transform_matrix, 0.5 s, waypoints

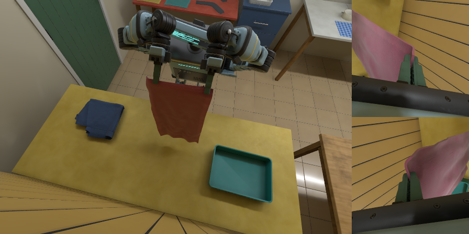R 552 -103 610, 71 2 -70, -70 -2 -71, 3. L 549 102 607, 71 2 -71, 71 2 71, 3. Base. Camera 963 61 1126, -46 -9 -88, -23 97 3
right matrix: 0.025 -0.702 0.712 0.552 -1.000 -0.017 0.019 -0.103 -0.001 -0.712 -0.702 0.610; gripper: 0.003
left matrix: -0.028 0.706 0.707 0.549 1.000 0.022 0.018 0.102 -0.003 0.708 -0.707 0.607; gripper: 0.003
base: 0.000 0.000 0.000

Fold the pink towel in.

right matrix: 0.022 -0.703 0.711 0.552 -1.000 -0.017 0.014 -0.103 0.002 -0.711 -0.703 0.609; gripper: 0.000
left matrix: -0.032 0.695 0.719 0.548 0.999 0.024 0.021 0.104 -0.002 0.719 -0.695 0.606; gripper: 0.000
base: 0.001 -0.004 0.000
